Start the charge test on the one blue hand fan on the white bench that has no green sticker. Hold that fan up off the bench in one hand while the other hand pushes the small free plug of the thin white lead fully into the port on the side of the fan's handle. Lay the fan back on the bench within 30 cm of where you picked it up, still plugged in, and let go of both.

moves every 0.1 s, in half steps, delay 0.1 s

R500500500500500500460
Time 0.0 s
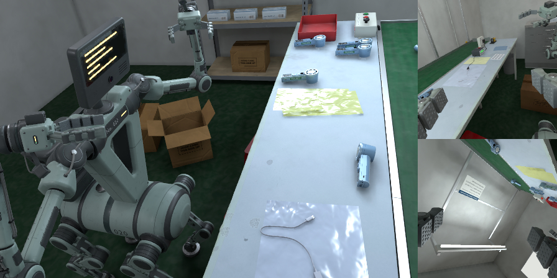C536 R427596409593517533464529589116e366665360 L470600538508513401401493491116e462677607

R516506501500500500460
R541514503501500502460
R568524503502498504460
R588530502504498503460
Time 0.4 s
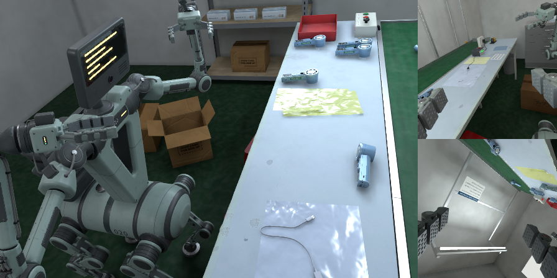C536 R434598410593518533463528589100e366666360 L470600538508513401401493491116e462677607

R597534504504498503467
R600536505504498505500
R600536505504498505500
R599536504504498503500
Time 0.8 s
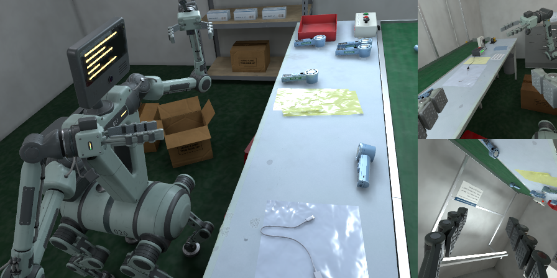C536 R455606411591521535460524588060e366666361 L470600537509513401401493491116e462677607

R597536504504500503500e508470494
R597536504504500505500e542486495
R600536505504498505500
R600536505504498505500
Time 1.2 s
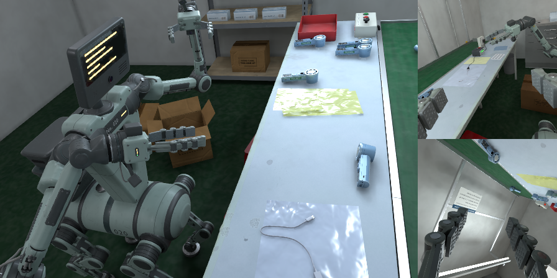C536 R477614412590523537458520589060e369661359 L470600538509513401401493490116e462677607

R600538505504498505500
R598538506504498505500
R599540508504498505500
R598538506504500505500
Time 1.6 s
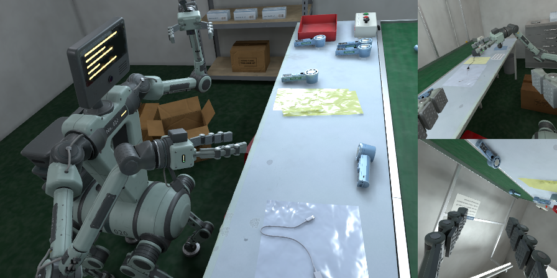C536 R499623414588526540455516588060e389667362 L470600537509513401401493490116e462677607

R598540506504500505500
R598540506504498505500
R598542506505498506500
R598544506505498506500
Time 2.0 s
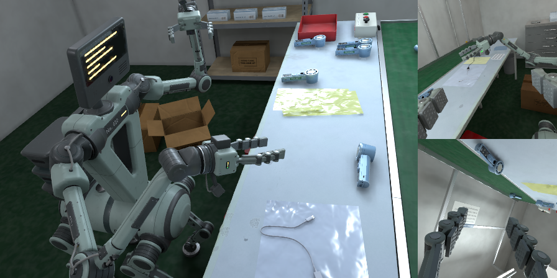C536 R520631415586528543453511588060e405671368 L470600537509513401401493490116e462677607

R597544509505498506500
R597544509505498506500
R595544508506498508500
R593550509506498508500
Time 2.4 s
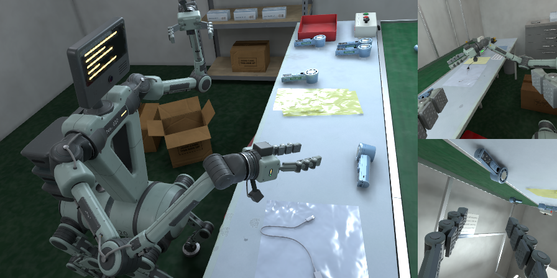C536 R542641418583531546450505587060e420672377 L470600537509513401401493490116e462677607

R592550511506498508500
R592554511507498510500
R590558512508498512500
R585564515509496514500
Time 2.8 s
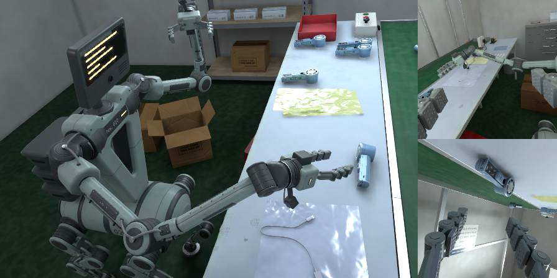C536 R562653420579535550447496585060e434669389 L470600537509513401401493490116e462677607

R568560516508496512500
R547552515505500506500
R527534509
R511516504
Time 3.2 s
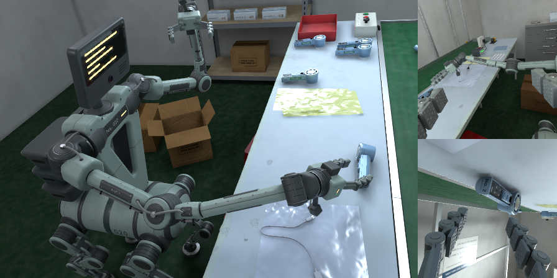C536 R575666424575538554446488583060e447663404 L470601537509513401401493491116e462677607

R503502501500500500500
hold
hold
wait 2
R509522505
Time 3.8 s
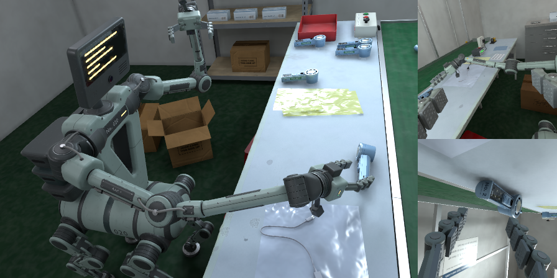C536 R575666424575538554446488583060e447662404 L470600538508513401401493491116e462677607

R517546512
R525554519
R527544520
R518522514
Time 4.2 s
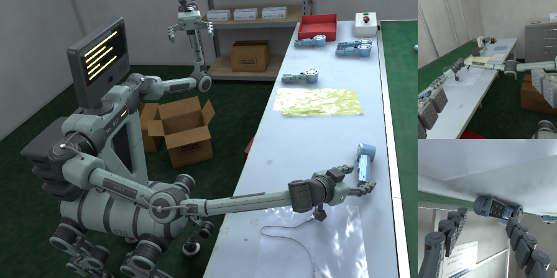C536 R579674426575538554446488583060e450663409 L470600537508513401401493491116e462677607

R506506504
hold
R500500500500500500460
R500500500500500500460
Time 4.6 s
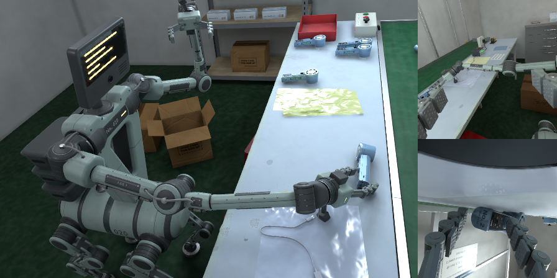C536 R581677428575538554446488583060e452660413 L470600538508513401401493491116e462677607

R500500500501500502460
hold
hold
R500500500500500500460
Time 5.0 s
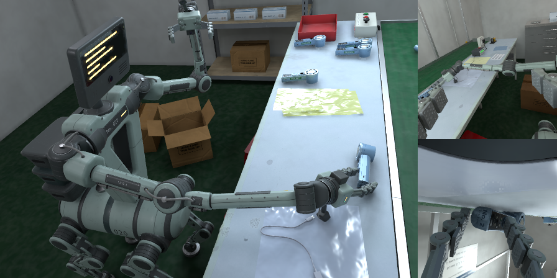C536 R581677428575538554446488583048e452660413 L470600538508513401401493491116e462677607

R500500500499500498490
R500500500500500500464
hold
R502502499
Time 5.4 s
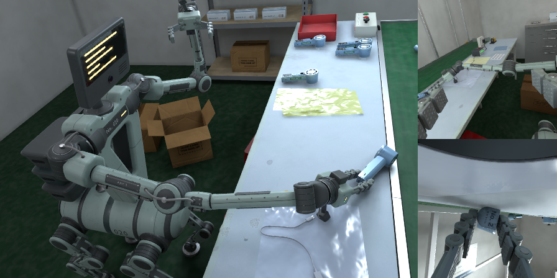C536 R581677428575538555446488583030e452660413 L470600537508513401401493491116e462677607

hold
hold
R500502500
hold
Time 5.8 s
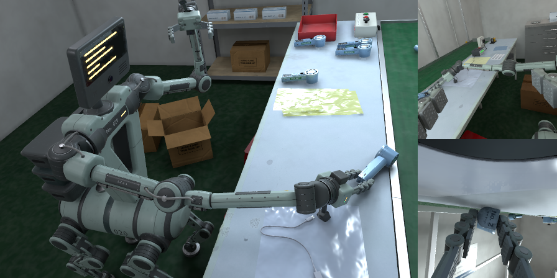C536 R581677428575538555446488583030e452659413 L470600538508513401401493491116e462677607

hold
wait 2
R490496503498508501500
R479490508498516501500
R471488514500526500500e452574445
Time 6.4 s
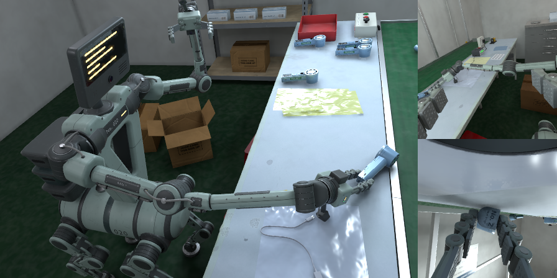C536 R580677428577539550450489586030e448667407 L470601538508513401401493491116e462677607

R468488522502532499500e453558452
R465490530502532499500
R464492535502532499500
R462492540502534499500
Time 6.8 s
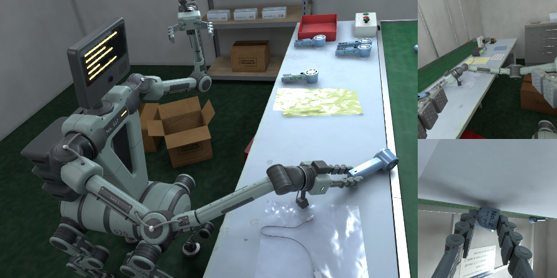C536 R573675432586539533469489594030e440676399 L470600537508513401401493491116e462677607

R460494541502534499500
R462496540502534499500
R462496540502534499500
R467494538502530499500e513482505
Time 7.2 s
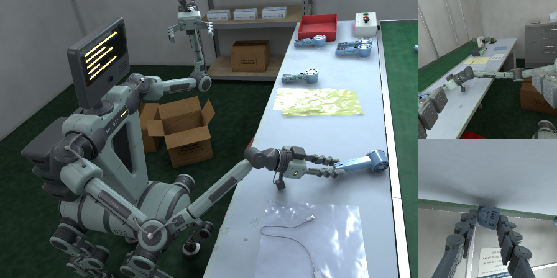C536 R564674442592538506498489599029e438685403 L470600537508513401401493491116e462677607

R473496535502526499500e520412464
R475500527501526502500e528374460
R473504526501530502500e536376492
R472504529503534501500e537408522
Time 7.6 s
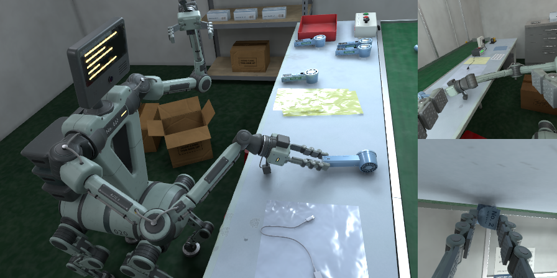C536 R557674449592537486520489597029e444663398 L470600538508513401401493491116e462677607

R473504531503536501500e542440551
R476506529501534502500e537468560
R483504526500528500500e529488555
R489506519500518500500e520492541
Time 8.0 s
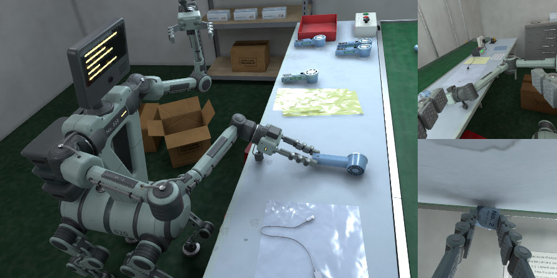C536 R551675456585538463544488589029e451655410 L470600537508513401401493491116e462677607

R494508510500508500500e509494518
R497512504501502502517e502494504
Re499496498
hold
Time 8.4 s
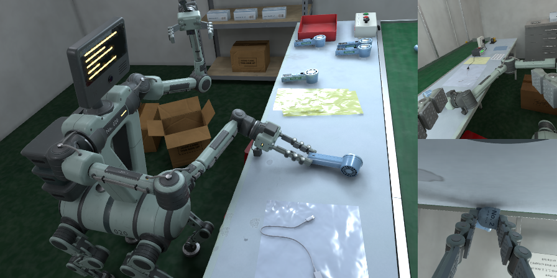C536 R550677458583537458549488586029e453654412 L470600538508513401401493491116e462677607

hold
hold
hold
hold
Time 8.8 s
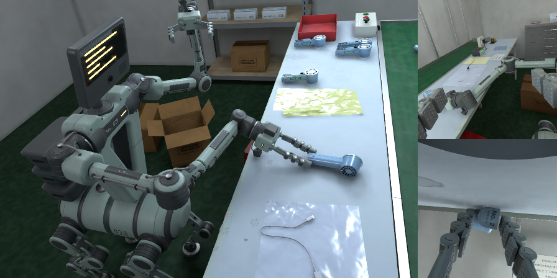C536 R550677457582538458549488586046e453654412 L470600538508513401401493491116e462677607

hold
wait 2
R488484503e500476496 L517510481502496499460
R478468506500498500500e500450491 L537522462502494499460
R479462501500490500500e490442474 L552534446504490500460
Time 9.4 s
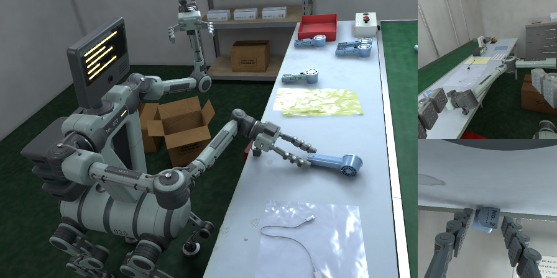C536 R549676458582538458549488586046e453652412 L471601536510513401401494489116e462677607

R480468496497480504500e479450457 L563540437504488500500
R481472489497474504500e468458442 L567542430504486500500
R483476484497474504492e465476441 L568544430506486499460
R483476475497474504500e458484436 L568544430505484497460
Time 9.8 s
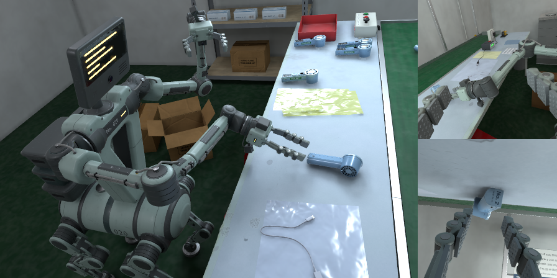C536 R545669457587538469538490592046e448641403 L484610523517517403402494482101e462681605

R484476468497474504500 L567544430504484498463
R485482460497474504500 L567546432506484499500
R485484454496474502500 L568546434506484499500
R484484448496472502500 L567546432506482499500
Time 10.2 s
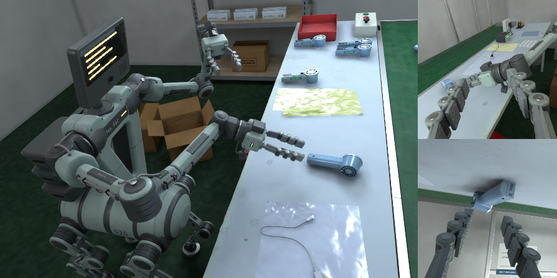C536 R541663449591540487517493598038e435638385 L501621505529522407405496469050e466681601

R485486441497472504500 L567548432506482499500e527506463
R487490435497474504500 L568548434506482499500
R487494431497474504500e428484452 L568550434506480499500
R488498428495474504500 L566550435506478499500
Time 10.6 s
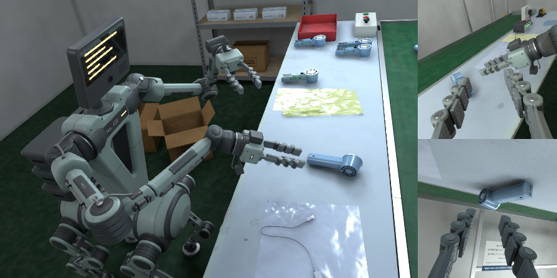C536 R538661438591541503499496600038e423637375 L514630492539526412409498459051e470682595

R489496426497474504500 L565552436508478498500
R491502425497474504500 L567554437508478498500
R491506426497472504500 L565556438508476498500
R493508430496474502500 L563558441510474497500
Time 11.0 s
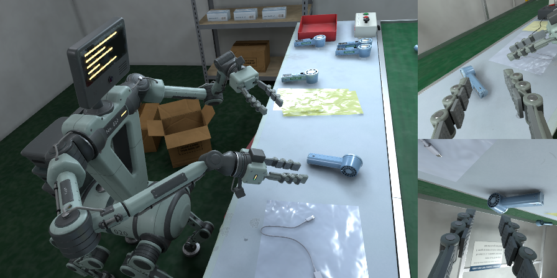C536 R535661422587544520479497598038e408634367 L528642478552530420416502446051e476684583

R497510433496476502500 L562560444511472499500
R500516440495474504500 L559564447511470499500
R502522448495474504500 L555566452513468498500
R504524463498480501500 L544560466510476497500
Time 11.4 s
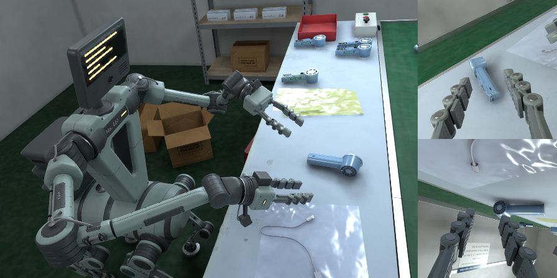C536 R535663405580547537458499591038e403640364 L543657464569536438431509428051e481688564

R508524474499488498500 L531548476504488500500
R507516486 L516530488
R502506495498500501500 L505510497500498500500
hold
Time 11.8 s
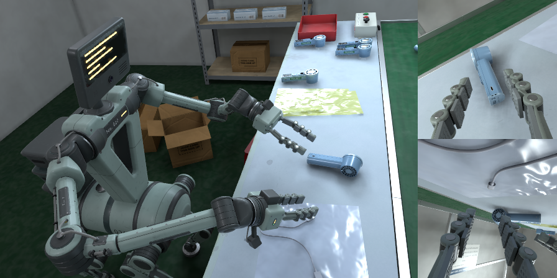C536 R536668400577547543451500587038e404644364 L549665460574538445437511423051e480690560

hold
R502524499500500500482
R502544499 L500500500
R502546499
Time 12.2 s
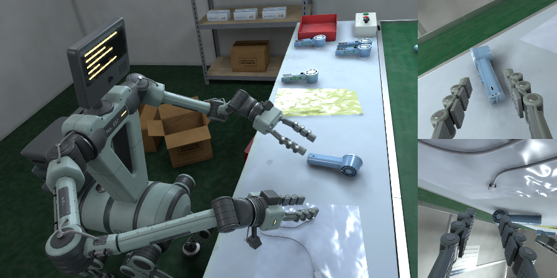C536 R536671400577548543451500587038e404646364 L549665460575538445437512423051e480690560

R500536500
R500528500
R499522498
R500510500
